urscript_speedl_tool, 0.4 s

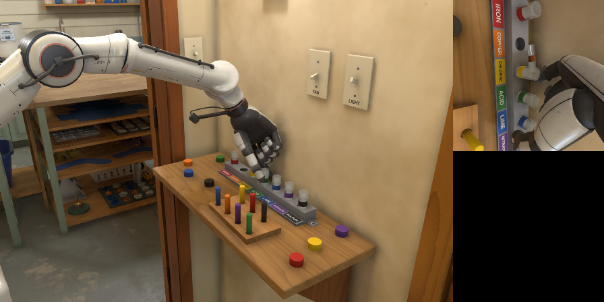R 101 456 965, 34 79 -50, 37 38 85, 61, tips 22 31 177, 31 163 171, 9 62 105, -14 57 94, -30 55 85. Camera 528, 0 37 93, 100 1 0

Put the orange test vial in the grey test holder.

speedl(in_tool([0.014, 0.012, -0.013, 0.00, 0.00, 0.00]), a=5)
rq_move(142)
set_thumb([0.000, 0.000, 0.000])
set_index([0.000, 0.000, 0.000])
set_middle([0.000, 0.000, 0.000])
set_ring([0.000, 0.000, 0.000])
set_little([0.000, 0.000, 0.000])
